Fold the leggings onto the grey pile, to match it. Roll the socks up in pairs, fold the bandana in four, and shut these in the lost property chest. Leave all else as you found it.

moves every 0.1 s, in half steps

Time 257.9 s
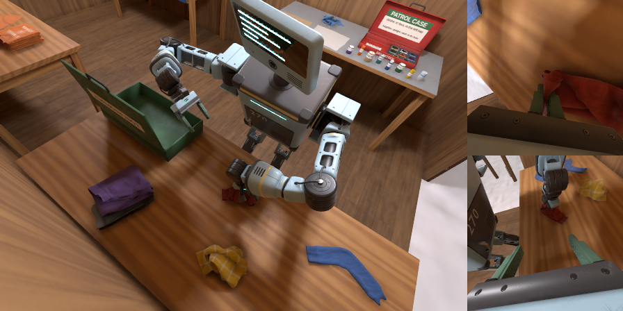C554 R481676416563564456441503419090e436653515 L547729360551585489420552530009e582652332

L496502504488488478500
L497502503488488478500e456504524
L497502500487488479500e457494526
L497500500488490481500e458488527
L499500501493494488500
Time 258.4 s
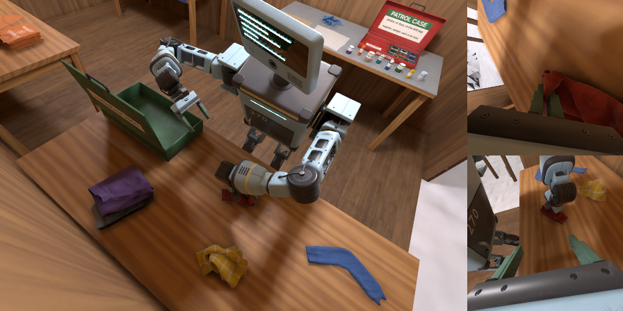C554 R481676416563564456441503419090e436653515 L547729361568572487429569515009e570652339

hold
hold
L501500499
hold
hold
hold
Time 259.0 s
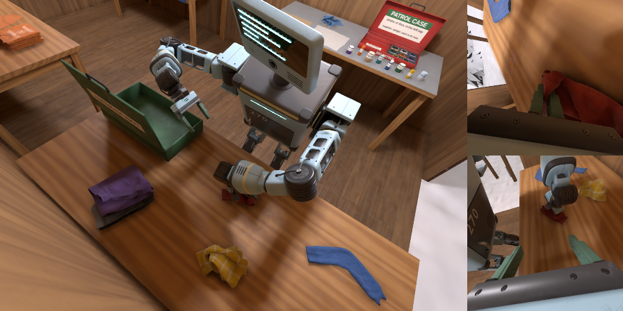C554 R481676416563564456441503419090e436653515 L547729361570571487431571514009e569652340

L507496498502500507510
L513492498503498514520
L511492497503498517500
L504494498502500515503
L499498501502500518500
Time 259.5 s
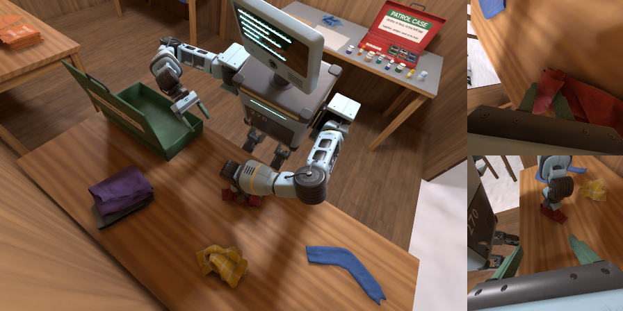C554 R481676416563564456441503419090e436653515 L549728360562577489424563514032e575649336

L493500502505500521503
L487500502505500521500
L483500503505500521503
L483500503505500521500
L483502503505500521500
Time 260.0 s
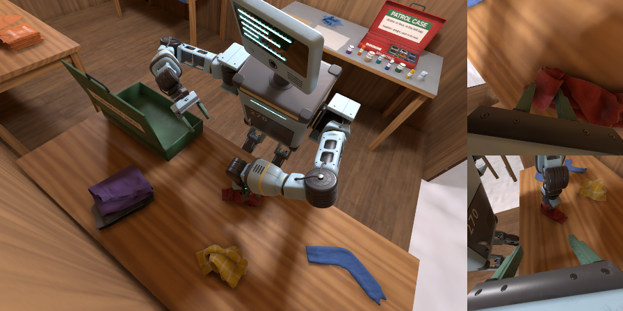C554 R481676416563564456441503420090e436653515 L545728361545589492413546517038e582647332

L483502503504500523500
L482504505504500523500
L482502505505500521500e521494492
L482502505505500521503
L482502502505500521500
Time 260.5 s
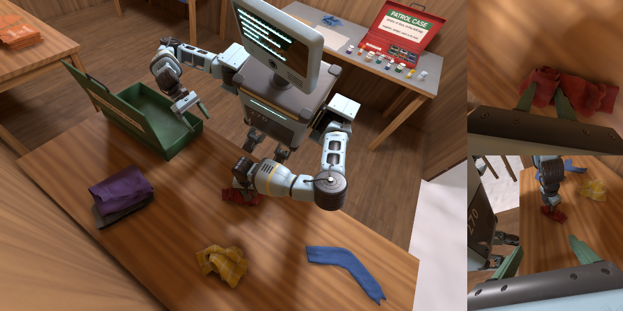C554 R481676416563564456441503420090e436653515 L540728362526596495405527518039e588646330

L480504503505500521503
L480504503504500523500
L482502505505500521500
L489502503503500514500
hold
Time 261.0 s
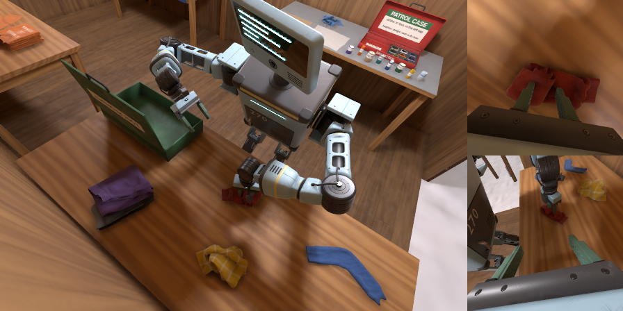C554 R481676416563564456441503419090e436653515 L536729363508600499402509519042e594648328

hold
hold
L500502497498492490500
L498506496497486483500
L497508497497484480500
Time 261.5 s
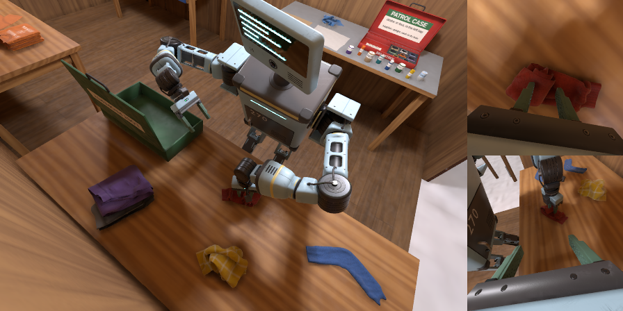C554 R481676416563564456441503420090e436653515 L536730362516599498402516512042e591648329

L499506499498486482510
L496504499498490487500
L493502499498496496515
L492502500
L490502502500500503506
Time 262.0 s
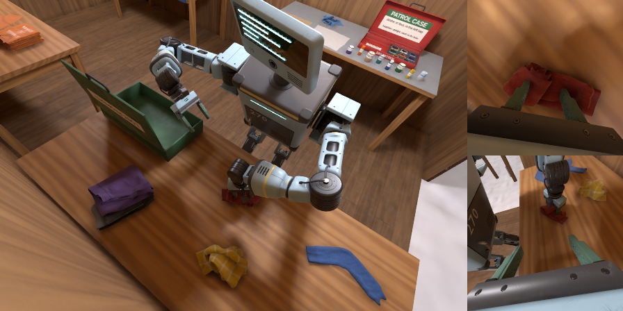C554 R481676416563564456441503419090e436653515 L534731362523597498403523506061e585649331

L490502502
L492500500502500504507
L493500502
L493500502500500503507
L492500500499500504500
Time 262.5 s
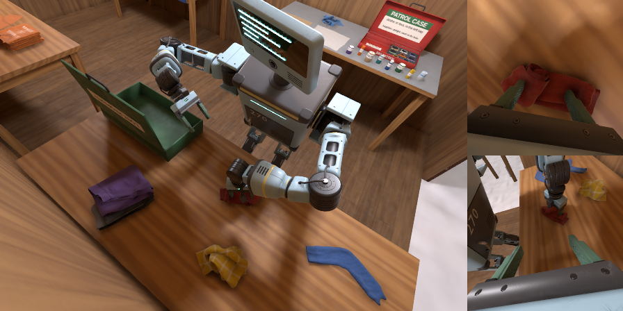C554 R481676416563564456441503419090e436653515 L532731363520598499402520506080e585650331

L492500500500500506507
L492500500
L492502500500500503508
L492502500500500503500
L492500500500500503508
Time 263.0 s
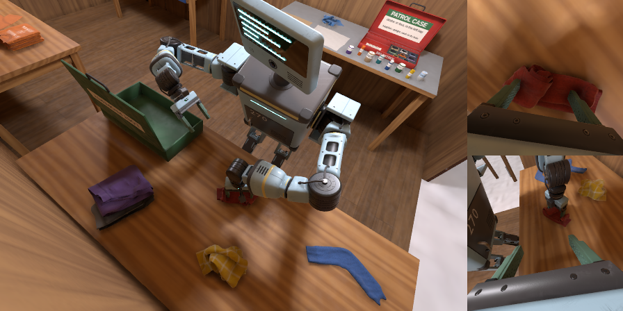C554 R481676416563564456441503420090e436653515 L530731363517599499402517506101e585650331

L490500502502500504500
L490500502
L494500500500500503500
hold
hold
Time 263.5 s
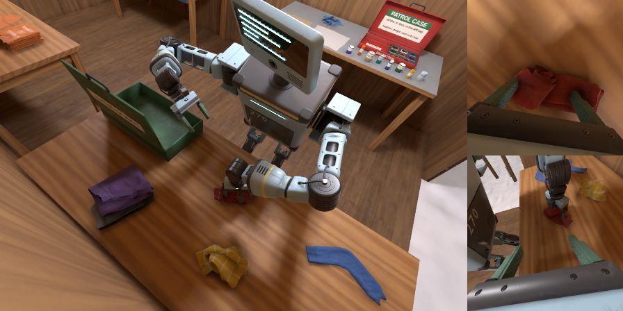C554 R481676416563564456441503419090e436653515 L528731363515599499401515506103e585650331

L500482500500504503500
L499466499502508507500
L497464500502510510500
L499476501503512511492e520482494
L504486501505516513500
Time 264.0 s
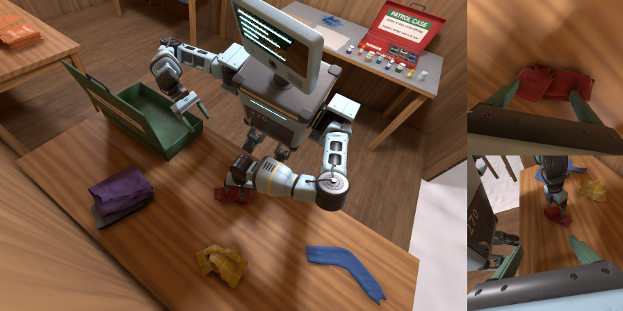C554 R481676416563564456441503420090e436653515 L528724363507600500401507515095e589646330

L513494498505518515488
L523498496505520518500
L532500497506520520492
L535498500506520520500
L534498499505520518493
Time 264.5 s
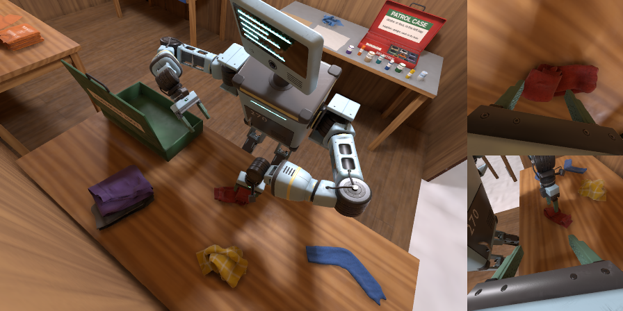C554 R481676416563564456441503419090e436653515 L535723363490599505406489533074e604647326

L525500499505520518500
L517500499506518517500
L508504500503512511500
L503512500
L500520500
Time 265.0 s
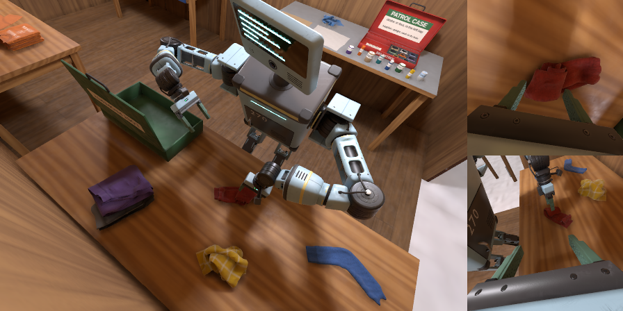C554 R481676416563564456441503420090e436653515 L538725362481598509412479543073e616650325

L500528500
L500534500
L500534500e492512500
L500522500
hold
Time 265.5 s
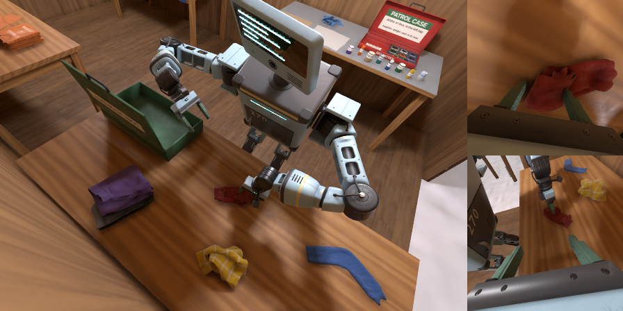C554 R481676416563564456441503419090e436653515 L538732362481598509412479543073e614653325

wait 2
L500500500
L500502500
L500504500
L499504501
L499504501
hold
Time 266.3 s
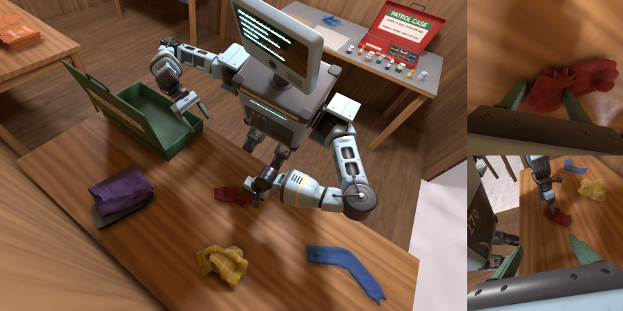C554 R481676416563564456441503419090e436653515 L538733363481598509412479543073e614654325

L500504500
L500504500
L500504500
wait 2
L497504500501500501494
L496504502503500503500
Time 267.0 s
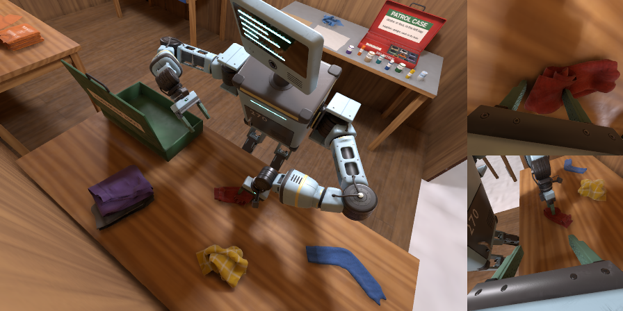C554 R481676416563564456441503419090e436653515 L538733363481598509412479542067e613654325

L492504503504500504491
L493502504503500506500
L493502504503502506494
L492502503503502506500
L493502502504500507493
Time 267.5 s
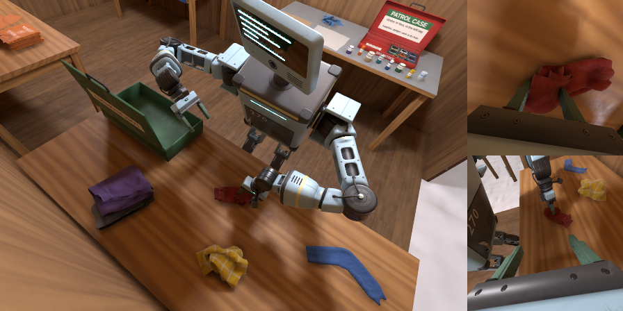C554 R481676416563564456441503419090e436653515 L536733363477597512413474542051e614655325

L494502503503500508500
L494500503503500508495
L490502505506500508500
L492500503506500508494
L492502503505500510500
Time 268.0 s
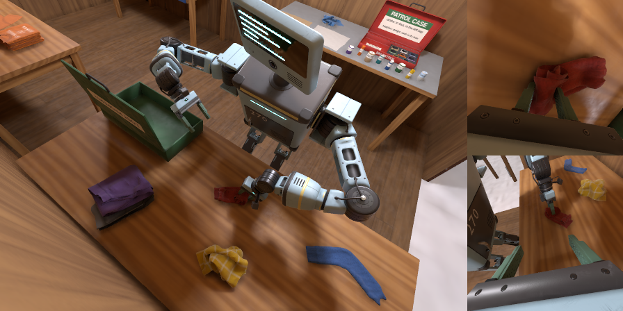C554 R481676416563564456441503420090e436653515 L534733364470594515415467541040e617657325

L494500503505500513494
L493500504506500514500
L493500504508500515494
L493500504509500517500
L494500503509500520494
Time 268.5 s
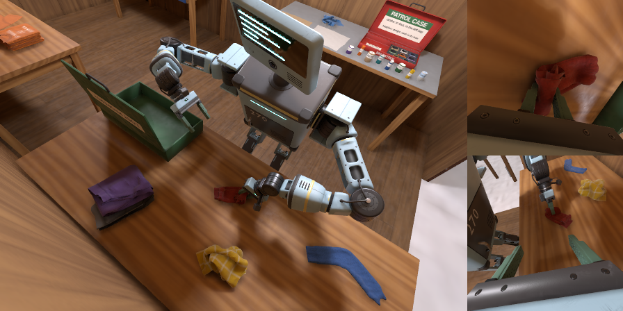C554 R481676416563564456441503419090e436653515 L533732365458588521421453539023e623660326

L493502502512500522500
L494500503511500521490
L496502502506500511490
L497500500500500503492
L499500499500500500492
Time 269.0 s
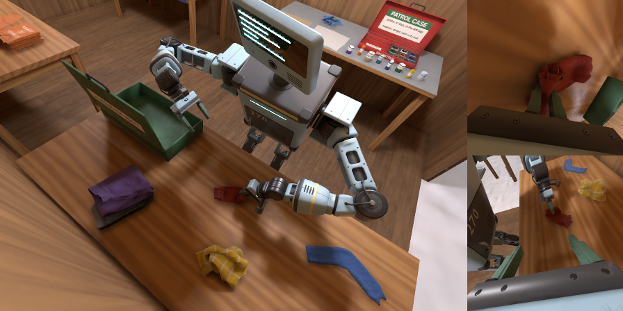C554 R481676416563564456441503420090e436653515 L532732365448582525427442536013e629664327

L499502501500500500493
L500502500500500500493
L500502500500500500493
L500502500500500500494
L499502501
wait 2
L500504500
hold
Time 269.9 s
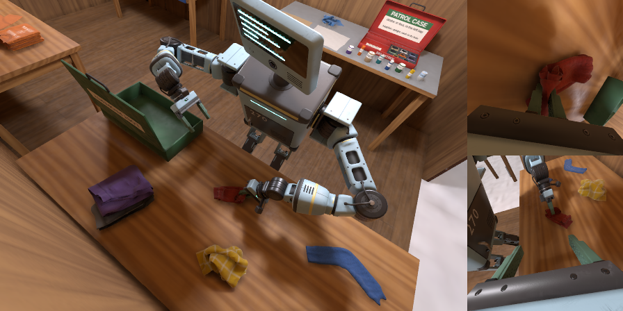C554 R481676416563564456441503419090e436653515 L532733366448582525427442536013e629664327

hold
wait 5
L497498500497498489500
L497496500494494478500
L497494500492494471500
L497492500492494471500
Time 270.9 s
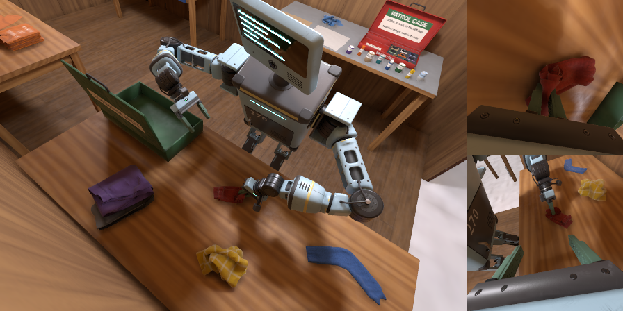C554 R481676416563564456441503419090e436653515 L531732366459589521419454535013e622661326

L494490500491494472500
L494492500491492472500e435470499
L492492500492494471500
L492494500492494471500
L492494503491494472500
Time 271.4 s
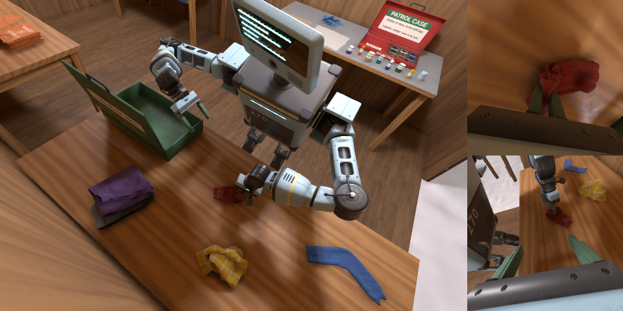C554 R481676416563564456441503419090e436653515 L530730366483598512408480533012e605655326

L490494502492494473500
L490494502493494472500
L490496502492492471500
L489496503491494472500
L489498503491494472500
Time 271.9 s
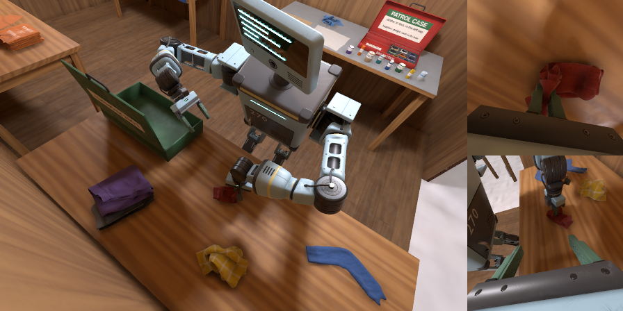C554 R481676416563564456441503419090e436653515 L527729367508600505404507528012e588651330

L489498500492494473500
L489498500492494473500
L490498502491494472500
L492500503491494472500
L490500502491494472500
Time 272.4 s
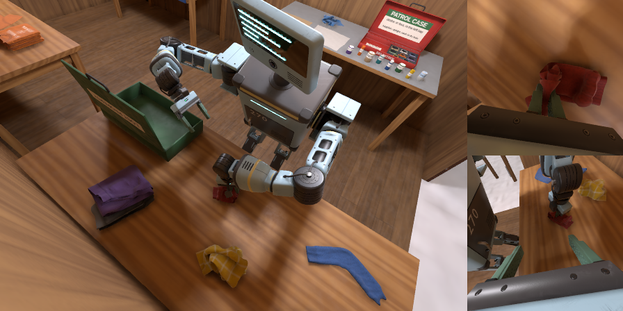C554 R481676416563564456441503419090e436653515 L524728367533594499408533520011e572651337

L490500502491494472500
L493500502493494472500
L494502500493494472500
L494502500491494472500
L496502502491494472500
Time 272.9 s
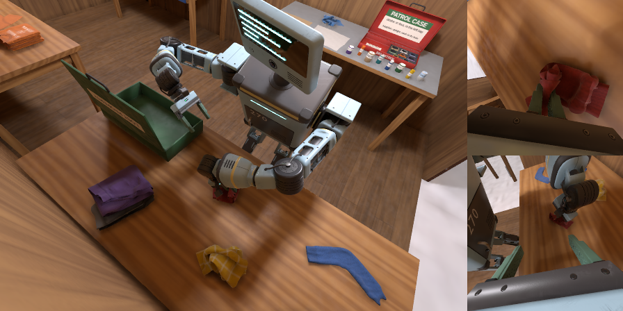C554 R481676416563564456441503419090e436653515 L522729367557582495419557512011e559655347

L499502501491494472500
L500502500491494475500
L499502501495496485500
hold
hold
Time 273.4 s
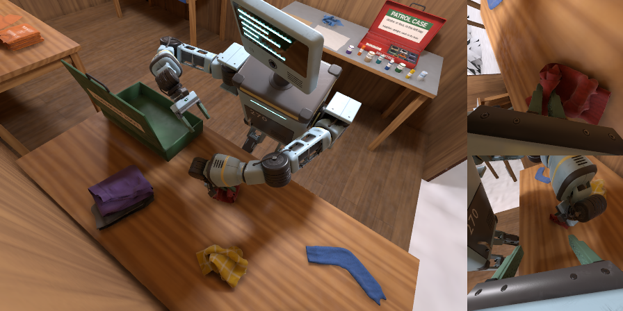C554 R481676416563564456441503419090e436653515 L522729368570571494429571506011e552660355

hold
hold
hold
L507496498500500506510
L511492497502500513517
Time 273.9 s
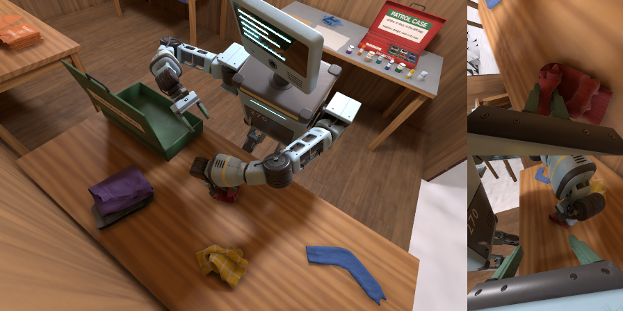C554 R480676416563564456441503419090e436653515 L523728367568573494427568506027e553659354

L510492498502500515500
L506496500502500515503
L499498501502500518500
L492498500502500521503e519478480
L486500500502500521500
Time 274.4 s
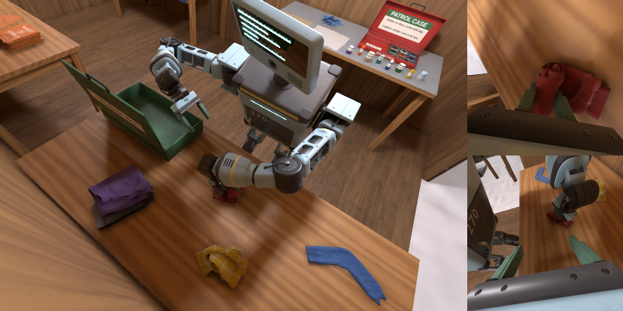C554 R481676416563564456441503420090e436653515 L523728367555584495417555507034e560653347

L485502502502500521504
L482502502504500523500
L482502502504500523500
L482500502502500521500
L485500502502500521500
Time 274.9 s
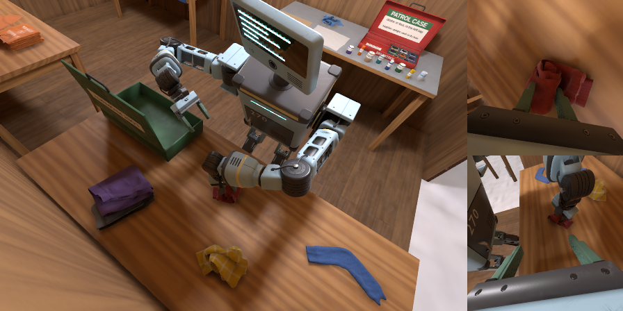C554 R481676416563564456441503419090e436653515 L518728368537593497407537508038e564651343

L483502501501500523500
L482500502502500524503
L480500503504500523500
L480500501502500521500
L480502501502500521500
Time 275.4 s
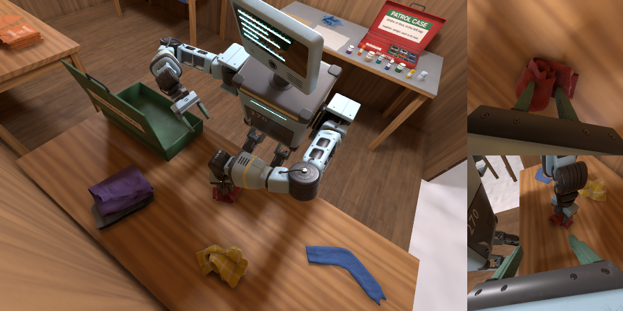C554 R481676416563564456441503419090e436653515 L513728368517599498402517509041e570650339

L482500502502500521500
L489500503502500513500
hold
hold
hold
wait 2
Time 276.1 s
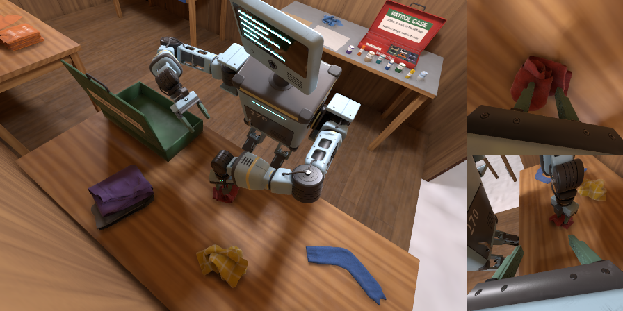C554 R481676416563564456441503419090e436653515 L511728369509600499401509509041e572650338

L499492499502500504500
L499484499502502507500
L497482500500504508500
L500488500502504510512
L510492498503506514500
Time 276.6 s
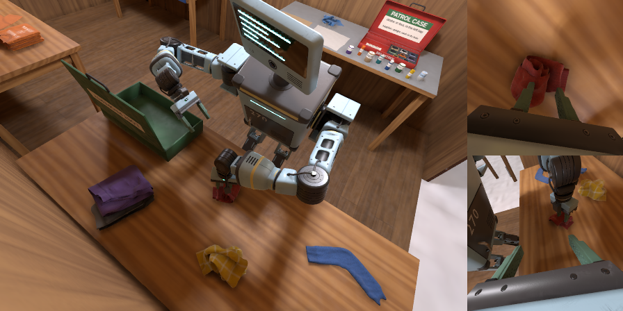C554 R481676416563564456441503419090e436653515 L511725368502600500401502511049e575648336

L521496495503508520523
L535498495504510523500
L545498493505510521511
L541498494505510521500
L530500498503510520500
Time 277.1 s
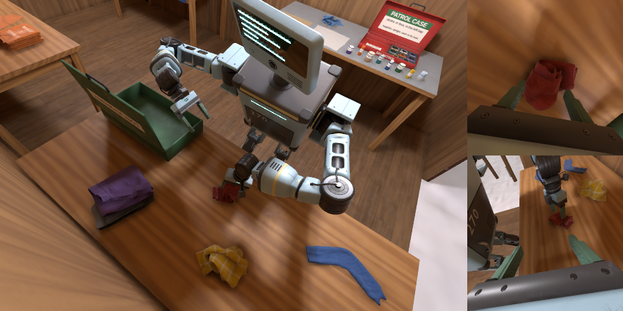C554 R481676416563564456441503419090e436653515 L520724367482598504404481520076e593649329

L516504501502506513500
L506510500e510500498
L500518500
L499526499
L500534500
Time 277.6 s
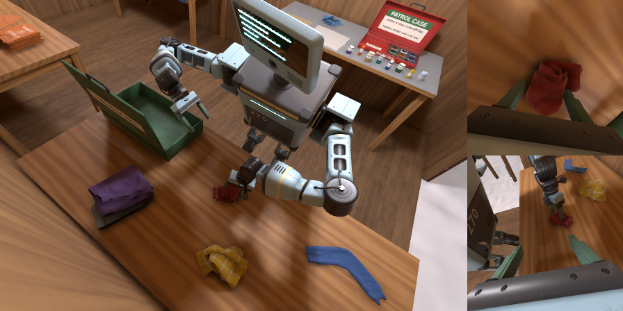C554 R481676416563564456441503420090e436653515 L521728367478598505405478522076e597651328

L500532500
L501522501
hold
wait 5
L500502500
L499504499
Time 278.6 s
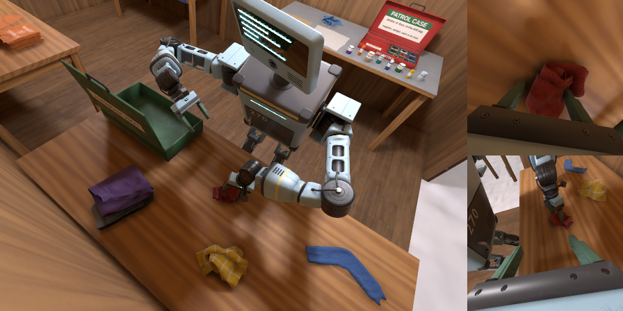C554 R481676416563564456441503419090e436653515 L522732367479598505405478521076e596654328

L497506500
L499504501
L500504500
L500504500
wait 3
L499504501501500501494
